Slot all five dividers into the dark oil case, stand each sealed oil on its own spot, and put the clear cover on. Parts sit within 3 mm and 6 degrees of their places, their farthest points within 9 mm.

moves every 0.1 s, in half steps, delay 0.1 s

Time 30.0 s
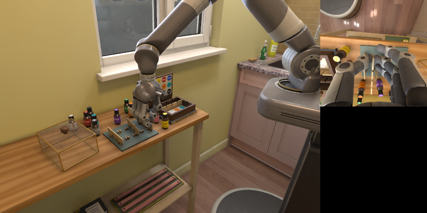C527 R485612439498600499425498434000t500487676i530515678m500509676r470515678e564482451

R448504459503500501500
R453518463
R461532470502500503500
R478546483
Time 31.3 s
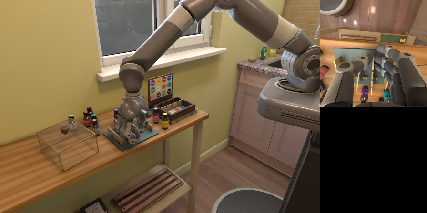C527 R472626429496600502425498434000t500487676i530515678m500509676r470515678e551496444

R501502502498500501500
hold
hold
hold
Rt500501500m500498499
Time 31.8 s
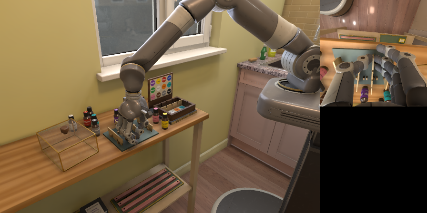C527 R472626429496600500425497434000t500487676i530515678m500509676r470515678e551496445

Rt500501500m500499500
Rt500499500i500502500m500501500r500502500
Rt500498500i500503500m500502500r500503500
Rt500496500i500504500m500503500r500504500
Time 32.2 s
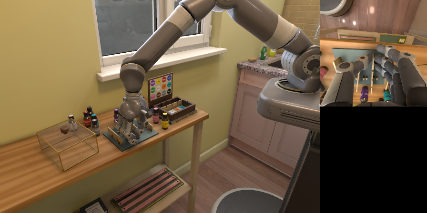C527 R472626429496600500425497434001t500486676i530516678m500510677r470515678e551496445

Ri500501500r500501500
Rt500497499m500503500
Rt500498500m500503501
Rt500498500m500503501
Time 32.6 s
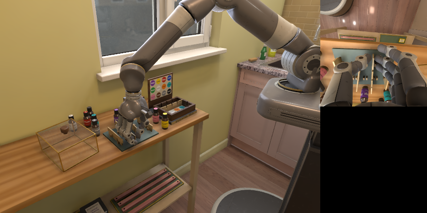C527 R472626429496600500425497434009t500482676i530518678m500514677r470518678e551496444

Rm500503501
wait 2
R493484509497500499500
R487472517
R476478530497500499500
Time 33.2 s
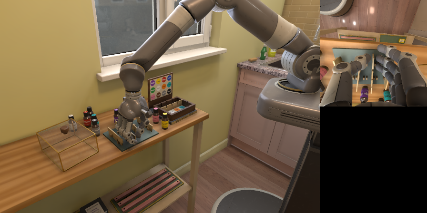C527 R471625430496600500425497434013t500481676i530518678m500517678r470518678e551496445

R465492539496500500500
R460504542
R463510543497500502500
R471516533
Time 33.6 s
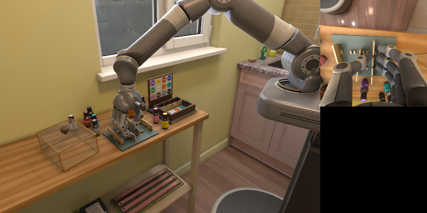C527 R466622437496600497425495434013t500481676i530518678m500517678r470518678e550500450

R477520528498500501500
R486514515
hold
hold
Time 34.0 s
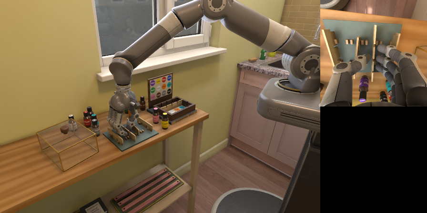C527 R459626444496600496425494434013t500481676i530518678m500517678r470518678e547506454

R502498499
Rt500505500i500496500m500496500r500496500
Ri500495500m500495500r500495500
R503500501500502500500t500506500i500495500m500495500r500495500
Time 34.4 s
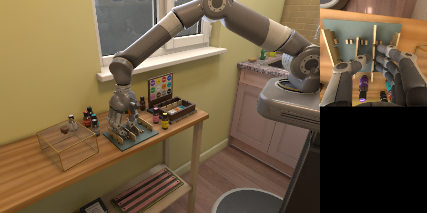C527 R459626444495600496425494434012t500481676i530517678m500516678r470517678e547505454

Rt500506500i500495500m500495500r500495500
Rt500505500i500495500m500495500r500495500
Rt500501500i500494500m500498500r500495500
Rt500504498i500498499m500498499r500498499
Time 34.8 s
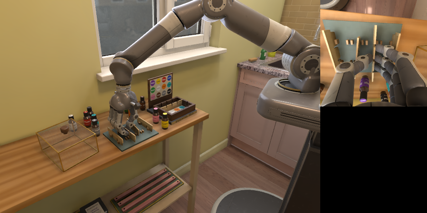C527 R460626444495600496424494435002t500487676i530512678m500511678r470512678e547505454

Rt500512494i500496497m500495497r500495497
Rt500519491i500493496m500492496r500492496
R500498500t500520490i500491496m500491496r500491496
R500480500
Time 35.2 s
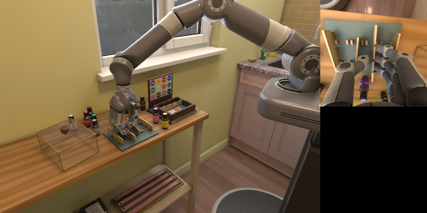C527 R460626444495600496424494435000t500488676i530511678m500510678r470510678e547505454

R500460500t500518491m500490496
R507440503500510500500
R513430511500520500500
R523434519500526500500
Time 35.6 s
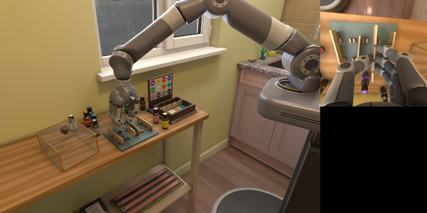C527 R460620444495600496424494436000t500489675i530511678m500510678r470510678e549500453

R531446526501532497500
R540458532501536497500
R545468536501536497500
R547476540501534497500
